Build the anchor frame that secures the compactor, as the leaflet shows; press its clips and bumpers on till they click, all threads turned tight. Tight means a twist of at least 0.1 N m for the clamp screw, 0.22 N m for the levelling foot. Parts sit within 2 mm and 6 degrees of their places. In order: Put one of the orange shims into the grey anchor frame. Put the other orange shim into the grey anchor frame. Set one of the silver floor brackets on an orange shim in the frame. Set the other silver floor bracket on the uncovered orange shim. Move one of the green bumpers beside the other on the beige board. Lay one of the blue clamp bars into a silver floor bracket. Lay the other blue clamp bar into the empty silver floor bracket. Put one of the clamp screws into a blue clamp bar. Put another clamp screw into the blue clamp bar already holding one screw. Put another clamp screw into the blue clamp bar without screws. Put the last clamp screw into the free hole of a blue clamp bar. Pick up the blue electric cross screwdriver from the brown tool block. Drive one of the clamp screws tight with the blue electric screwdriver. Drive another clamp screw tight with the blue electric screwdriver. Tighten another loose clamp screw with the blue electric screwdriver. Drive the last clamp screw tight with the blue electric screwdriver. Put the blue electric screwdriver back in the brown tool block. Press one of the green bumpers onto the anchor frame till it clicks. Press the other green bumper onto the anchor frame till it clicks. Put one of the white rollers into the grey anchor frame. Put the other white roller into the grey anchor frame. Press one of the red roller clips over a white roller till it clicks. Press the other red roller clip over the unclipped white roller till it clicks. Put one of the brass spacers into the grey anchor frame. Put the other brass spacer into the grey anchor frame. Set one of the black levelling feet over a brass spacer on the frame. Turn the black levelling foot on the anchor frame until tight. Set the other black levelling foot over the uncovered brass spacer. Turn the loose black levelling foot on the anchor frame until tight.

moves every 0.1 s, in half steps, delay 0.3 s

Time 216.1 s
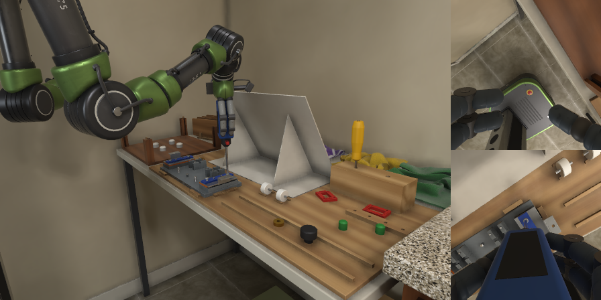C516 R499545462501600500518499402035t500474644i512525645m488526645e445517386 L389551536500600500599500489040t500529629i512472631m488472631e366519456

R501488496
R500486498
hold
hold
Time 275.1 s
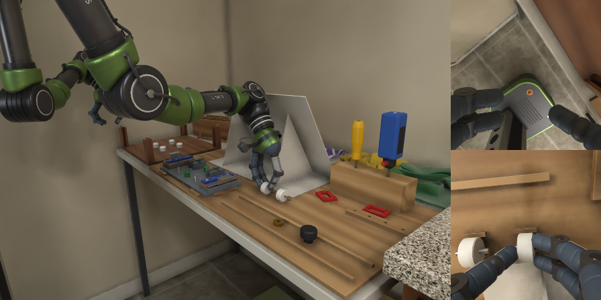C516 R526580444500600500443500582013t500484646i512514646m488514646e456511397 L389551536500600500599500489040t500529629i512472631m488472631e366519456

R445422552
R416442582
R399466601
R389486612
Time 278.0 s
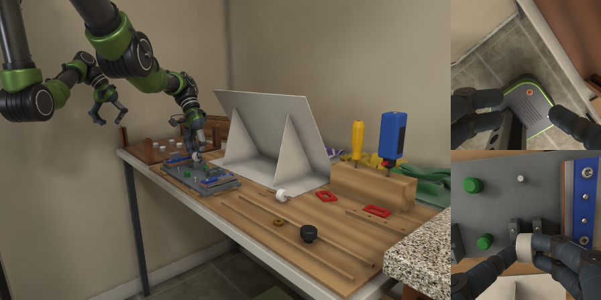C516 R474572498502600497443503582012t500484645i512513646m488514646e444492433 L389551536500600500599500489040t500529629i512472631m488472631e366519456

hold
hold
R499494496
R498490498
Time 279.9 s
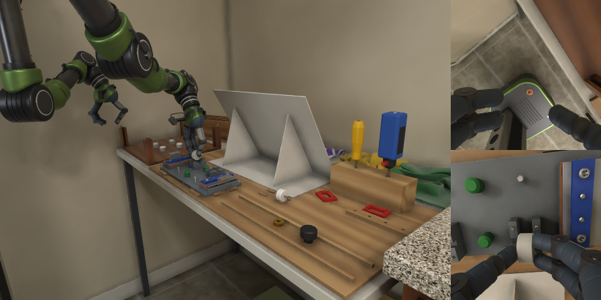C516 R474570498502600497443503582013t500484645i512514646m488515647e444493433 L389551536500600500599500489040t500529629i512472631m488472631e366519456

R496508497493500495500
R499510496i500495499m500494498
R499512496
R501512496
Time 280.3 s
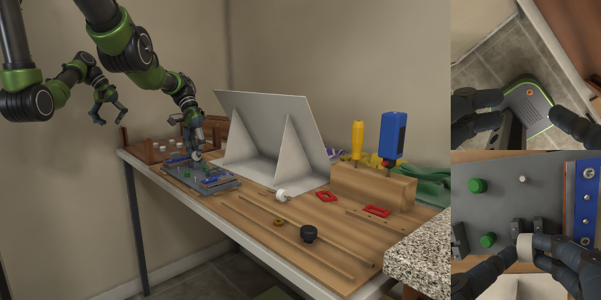C516 R473571498506599492443510582013t500484645i512514646m488515647e443489437 L389551537500600500599500489040t500529629i512472631m488472631e366519456

R501512496
R501508496
hold
hold
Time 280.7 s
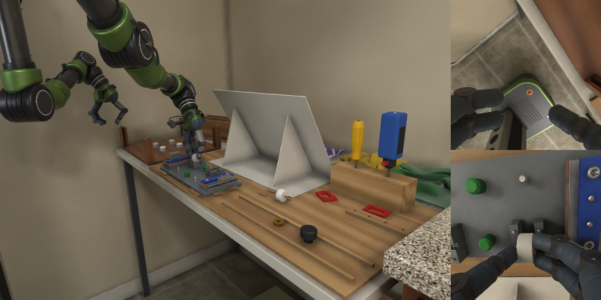C516 R473573498506599491443511582013t500484645i512515647m488514647e444486439 L389551536500600500599500489040t500529629i512472631m488472631e366519456

hold
hold
R500498498
hold
hold
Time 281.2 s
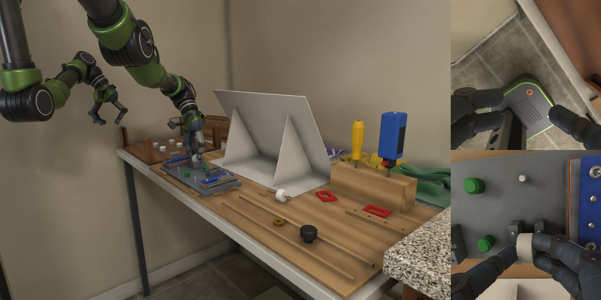C516 R473574498506599491443511582013t500484645i512514646m488514646e444486440 L389551536500600500599500489040t500529629i512472631m488472631e366519456

hold
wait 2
Rt500505498i500497499m500497499
Rt500499500i500499500m500499500
Rt500498500i500502500m500502500
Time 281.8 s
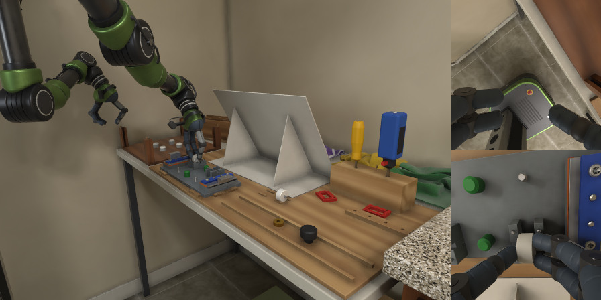C516 R474574498506599491443511582013t500484645i512514647m488514646e444486440 L389551536500600500599500489040t500529629i512472631m488472631e366519456

Rt500497500i500503500m500503500
Rt500497500i500505500m500505500
Rt500496500i500507500m500507500
Ri500507501m500508501
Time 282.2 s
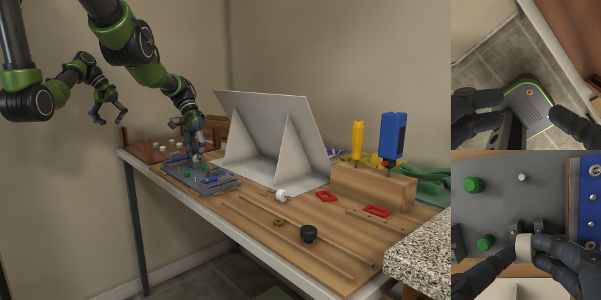C516 R474574498506599491443511582016t500482645i512515646m488514646e444486440 L389551536500600500599500489040t500529629i512472631m488472631e366519456

Ri500507501m500508501
R499486496i500502500
R499464496502502498500i500499500m500501501
R504450490513510496500m500498500
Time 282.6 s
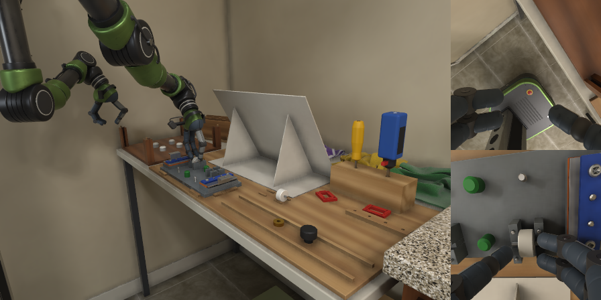C516 R474574498506599491443511582026t500478646i512522647m488521646e444486440 L389551536500600500599500489040t500529629i512472631m488472631e366519456

R512454478529522494500
R519464467544532493500
R527478456556538491500
R530486450569544489500
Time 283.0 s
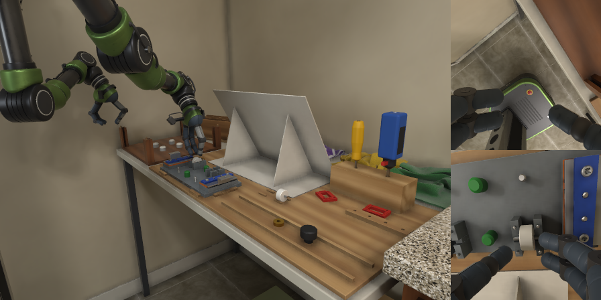C516 R474568498507600496447507585027t500478646i512521647m488522647e443494432 L389551537500600500599500489040t500529629i512472631m488472631e366519456

R539494443570552491500
R544496436565562496500
R553498431552572506500
R560500426538580516500
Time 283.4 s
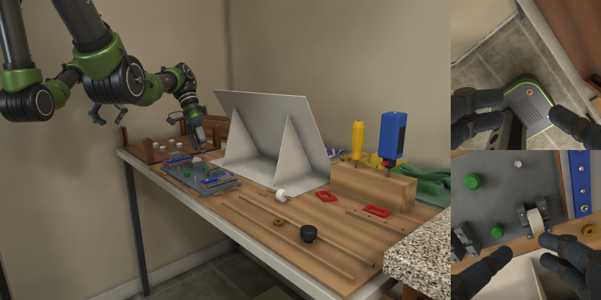C516 R479566492515595527467479592026t500478646i512521647m488521646e441509410 L389551536500600500599500489040t500529629i512472631m488472631e366519456

R564500427529586523500
R566500427524588528500
R564502427522590530500
R562502427522590530500
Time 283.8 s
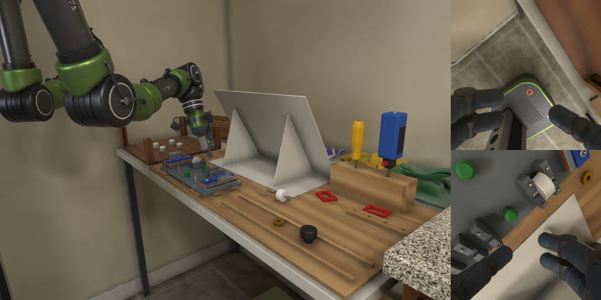C516 R488565482524588542507456589026t500478646i512521647m488521646e441515396 L389551536500600500599500489040t500529629i512472631m488472631e366519456

R560502426522590530500
R560500428522590528500
R562500431522590528500
R562500431522590528500
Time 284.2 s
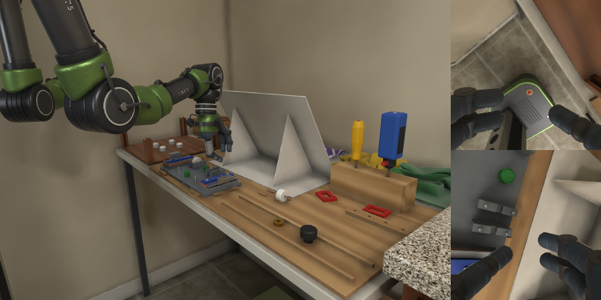C516 R498566471530587539554451568026t500478646i512521647m488521646e443516390 L389551536500600500599500489040t500529629i512472631m488472631e366519456

R562502431522590528500
R562500431520590529500
R562500431515590531500
R562500431511590534500
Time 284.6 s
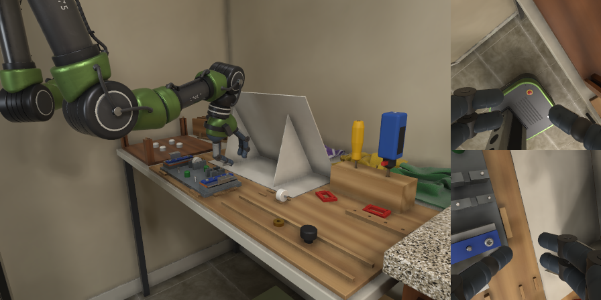C516 R508566460534588533586456528026t500478646i512521647m488521646e445517384 L389551536500600500599500489040t500529629i512472631m488472631e366519456

R562500431506590537500
R563500433502588539500
R563500433495586544500
R563500437490582549500
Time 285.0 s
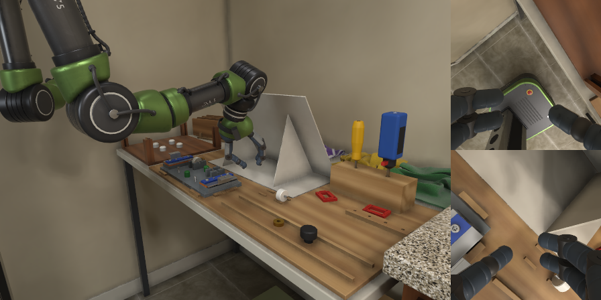C516 R518566449532592523594472480026t500478646i512521647m488521646e447517382 L389551536500600500599500489040t500529629i512472631m488472631e366519456

R563504437486578550500
R563510435485576546500
R551522445486566534500
R535534461493550521500
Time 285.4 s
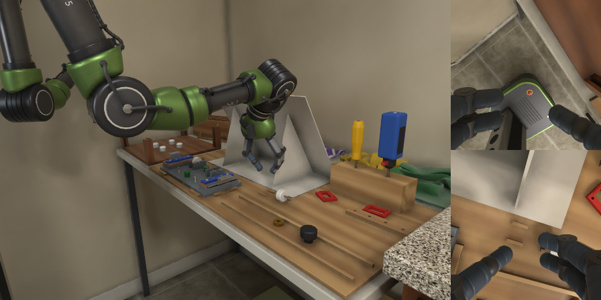C516 R528567439515599508579493440026t500478646i512521647m488521646e457514384 L389551536500600500599500489040t500529629i512472631m488472631e366519456

R515534480496532510500
hold
hold
hold
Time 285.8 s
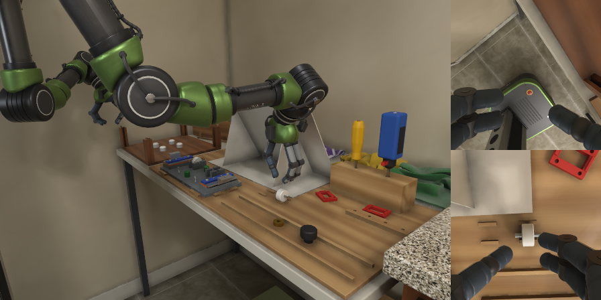C516 R535571432500600500558500418026t500478646i512521647m488521646e465511384 L389551536500600500599500489040t500529629i512472631m488472631e366519456

hold
hold
hold
hold
R498500500
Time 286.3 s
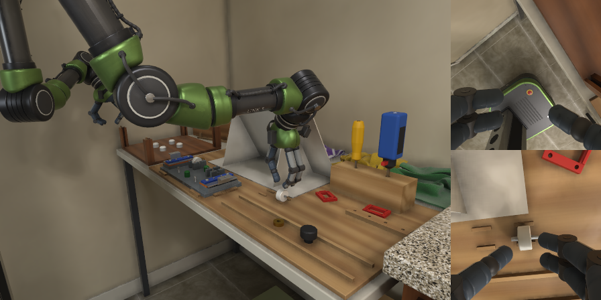C516 R535573432500600500555500417026t500478646i512521647m488521646e465511384 L389551536500600500599500489040t500529629i512472631m488472631e366519456

hold
hold
R498498500
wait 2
R496516497500498500500
R494532497500496500500
R494540497
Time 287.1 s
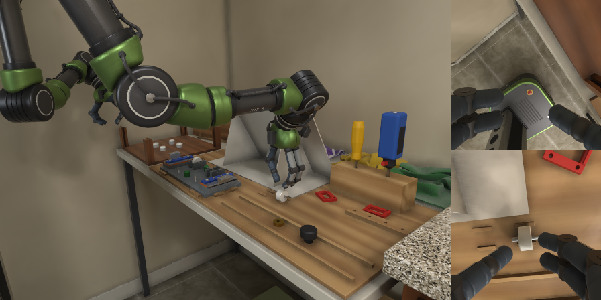C516 R535573432500600500556500417026t500478646i512521647m488521646e465511384 L389551536500600500599500489040t500529629i512472631m488472631e366519456

R496534497
R498522498
hold
hold
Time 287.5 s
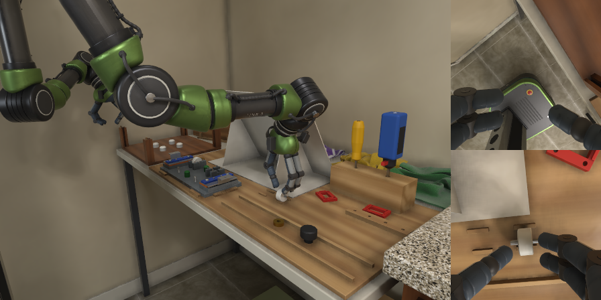C516 R534578432500600500557500418026t500478646i512521647m488521646e465511384 L389551536500600500599500489040t500529629i512472631m488472631e366519456

hold
hold
Rt500505500i500495500m500495500
hold
Rt500505500i500494500m500495500
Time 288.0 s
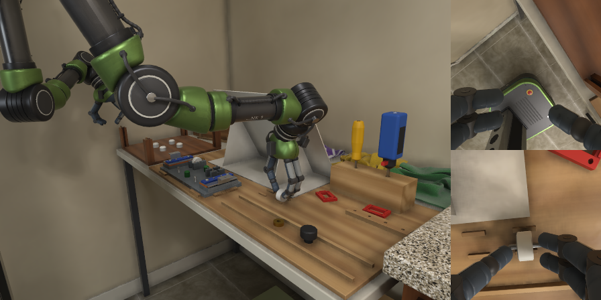C516 R534579432500600500557500418026t500478646i512521647m488521646e465511384 L389551536500600500599500489040t500529629i512472631m488472631e366519456

Rt500505500i500494500m500495500
Rt500505500i500494500m500495500
Rt500501500i500499500m500495500
Rt500503499i500497499m500499500
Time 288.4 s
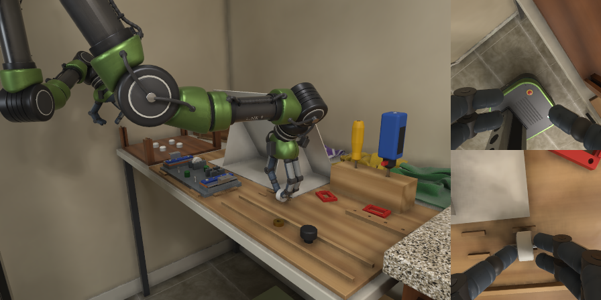C516 R534579432500600500557500418015t500483646i512515647m488516646e465511384 L389551536500600500599500489040t500529629i512472631m488472631e366519456

Rt500507497i500495498m500497499
Rt500510496i500493497m500495498
Rt500510496m500494497
hold
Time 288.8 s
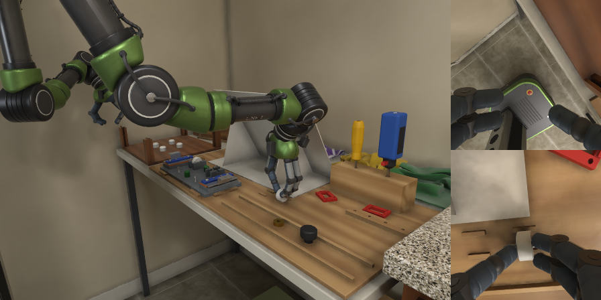C516 R534579432500600500557500418014t500483646i512514647m488514647e465511384 L389551536500600500599500489040t500529629i512472631m488472631e366519456

hold
R498472500m500495498
R496444501
R480408509
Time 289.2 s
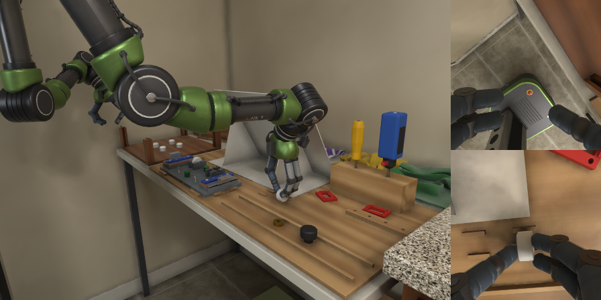C516 R534579432500600500557500418013t500484646i512513647m488514646e465511384 L389551536500600500599500489040t500529629i512472631m488472631e366519456

R458390522
R423406540
R391438560
R367472570
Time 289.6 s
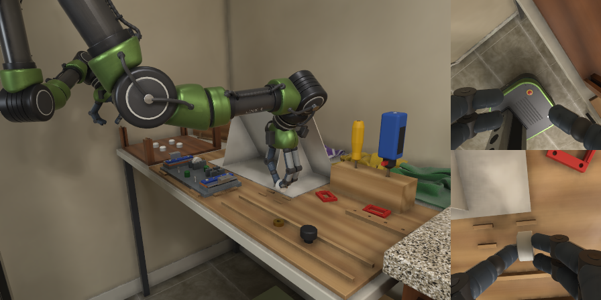C516 R532568433500600500557500418013t500484646i512514647m488514646e463512383 L389551536500600500599500489040t500529629i512472631m488472631e366519456

R358488577
R356496579
R354498578
R354500578
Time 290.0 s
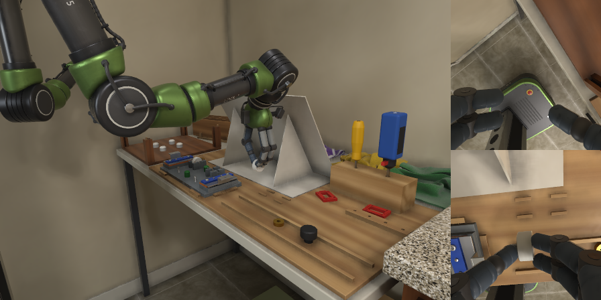C516 R514561443500600500557499418013t500484646i512514647m488514646e451516383 L389551536500600500599500489040t500529629i512472631m488472631e366519456

R354500578
R354498578
R354498578
R354498578
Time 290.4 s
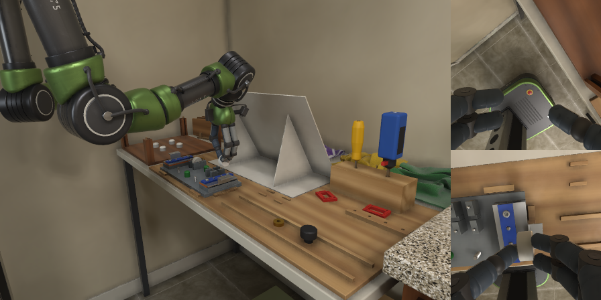C516 R488561457500600499557499418013t500484646i512514647m488514646e441518381 L389551536500600500599500489040t500529629i512472631m488472631e366519456

R356500577
R358500577
R365502572
R390510558
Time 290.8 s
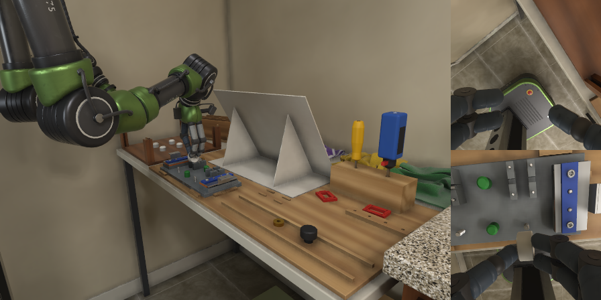C516 R469561468501600499557499418013t500484646i512514647m488514646e436519380 L389551536500600500599500489040t500529629i512472631m488472631e366519456

R421516540
R456514521
R478508509
hold
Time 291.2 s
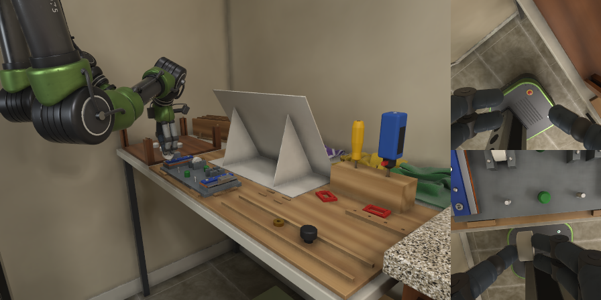C516 R450562478500600499557499418013t500484646i512514647m488514646e434518383 L389551536500600500599500489040t500529629i512472631m488472631e366519456

hold
hold
hold
hold
B502498500
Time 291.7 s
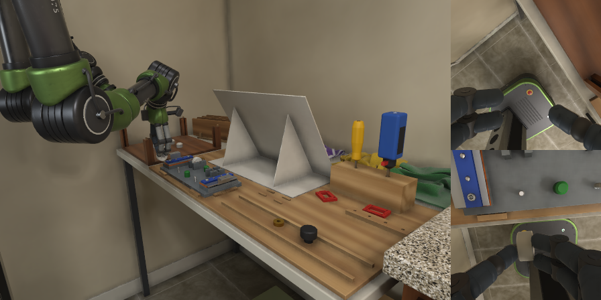C516 R447563480500600500557500418013t500484646i512514647m488514646e433518383 L389551536500600500599500489040t500529629i512472631m488472631e366519456

B506490500
B514479500
Rt500511495i500494498 B521468500
B528460500
B532452500
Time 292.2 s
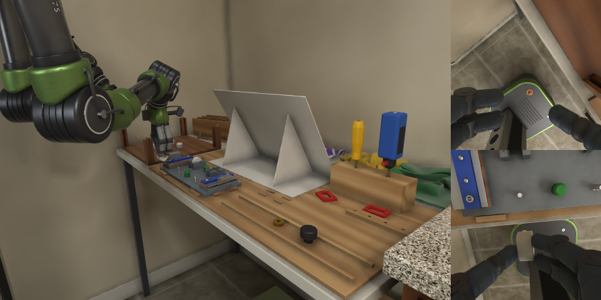C516 R450563479501600500557499418013t500484646i512514647m488514646e438518381 L392551535500600500599500489040t500529629i512472631m488472631e371519454

B536447500
B537444501
B538444501
B536446501
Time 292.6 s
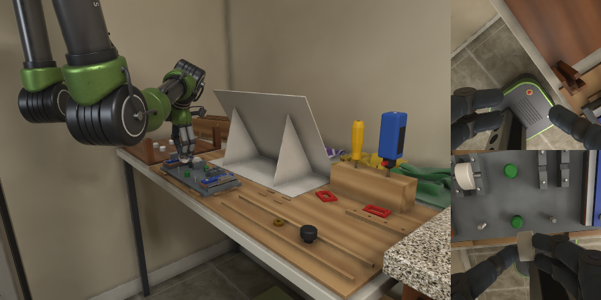C516 R473563470500600500557500418013t500484645i512514647m488514646e459518373 L414551526500600500599500488040t500529629i512472631m488472631e392519446

B533451500
B529458500
B523466500
B516476500
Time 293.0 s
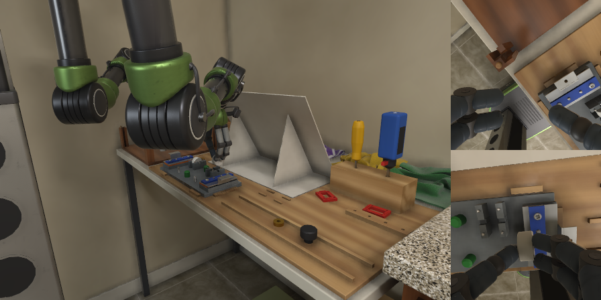C516 R498563460500600500557500418013t500484645i512514647m488514646e484518363 L439551517500600500599500489040t500529629i512472631m488472631e416519436

B509487500
hold
hold
hold
